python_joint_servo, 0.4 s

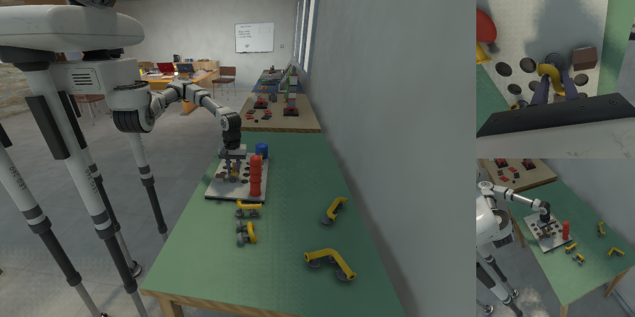R joints -88 95 103 137 96 78 41, 546 117 49, 0 0 -100, -100 1 0, 27. Torso joints 628. Base. Camera 664 -664 538, -11 87 -47, 99 10 -3
arm.servo_j([-1.530, 1.661, 1.793, 2.384, 1.673, 1.354, 0.722])
arm.gripper.move(0.027)
torso.move(0.628)
base.move(0.000, 0.000, 0.000)

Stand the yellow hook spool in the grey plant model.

arm.servo_j([-1.484, 1.737, 1.644, 2.434, 1.496, 1.426, 0.853])
